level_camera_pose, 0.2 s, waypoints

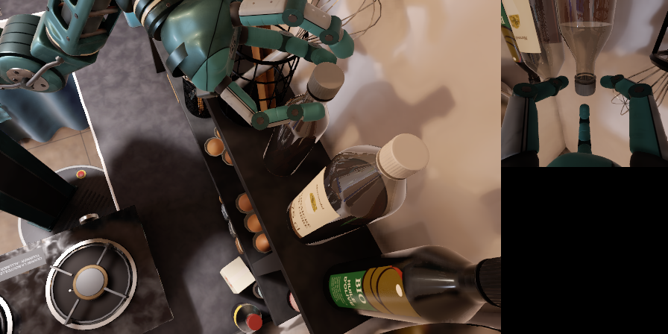R 106 259 205, 97 0 -25, 22 -50 84, 58, tips 0 -38 152, 32 19 153, -32 18 153. Camera 1093, 12 93 36, 99 -13 0
R527565301597500475522450584058t500500500i500500500m500500500

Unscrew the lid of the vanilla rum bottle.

R527564301597500475522450584047t500505499i493496498m507496498
